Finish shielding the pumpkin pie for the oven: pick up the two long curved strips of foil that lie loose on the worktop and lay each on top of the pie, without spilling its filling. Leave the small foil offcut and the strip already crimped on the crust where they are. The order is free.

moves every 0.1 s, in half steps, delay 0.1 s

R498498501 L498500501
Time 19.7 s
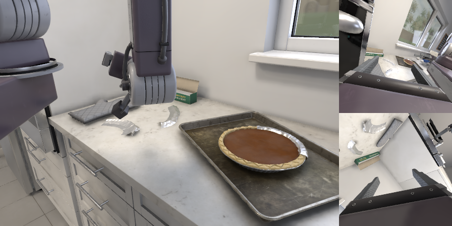C522 R476526405474507596411460479110e488458342 L364521448598507516517488402110e306456420

R495500507496494497500
R488502516492486493500
R480508527489476488500
R474512537484468483460
R471518543479462477460
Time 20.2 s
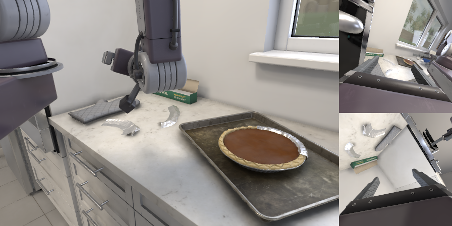C522 R472527410460517590412465467081e488453352 L364521448598507516517488402110e306456420

R470524546477460474460
R468528547477458474462
R470532546478458471500
R472536545479458468500 L499498498
R473540546480460467500
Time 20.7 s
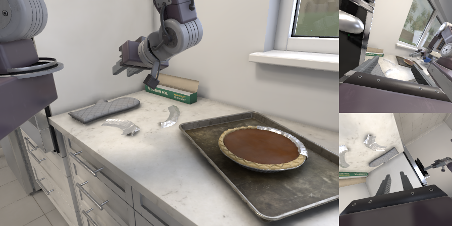C522 R465536422438547562423477440032e482445375 L364521448598507516517488402110e306456420

R474544548480462467500
R474548548481464465500
R473552551483466464500
R475558554485468463500
R477564558486470462500
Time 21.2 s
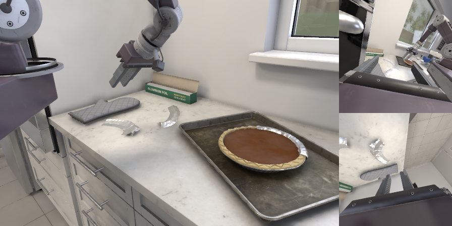C522 R457550437441575530442487420032e472443397 L364521448598507516517488402110e306456420

R478568560491474462500
R478574560494476463500
R478580561495480464500
R480580556497484470500
R483574545498488476500
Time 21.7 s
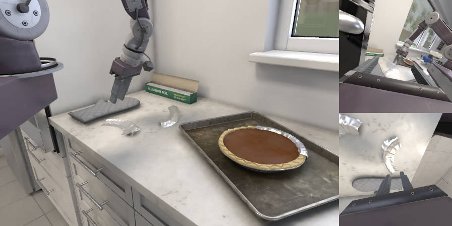C522 R451570453463592514458497409032e460452416 L364521448598507516517488402110e306456420

R489560531499492482500
R494546519501496488500
R498530508
R499512503
hold
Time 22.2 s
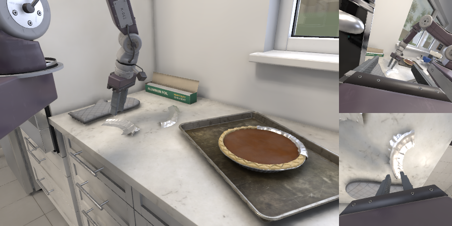C522 R449580459471595512462500408032e457459423 L364521448598507516517488402110e306456420

hold
hold
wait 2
R500498496500498500500
hold
hold
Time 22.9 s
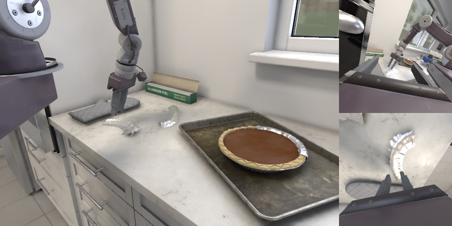C522 R449580459471595512462500407032e457459423 L364521448598507516517488402110e306456420

hold
R500500500500502500500
R501504502
R501506502500502500500
R499506503
R499508503500502500500
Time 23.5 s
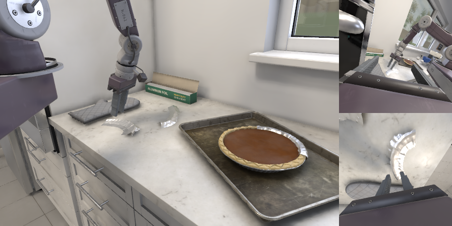C522 R450582459471595512461500408032e457460424 L364521448598507516517488402110e306456420

R501508502500504500500
R501508502
R500508500
R499510498
R499510498
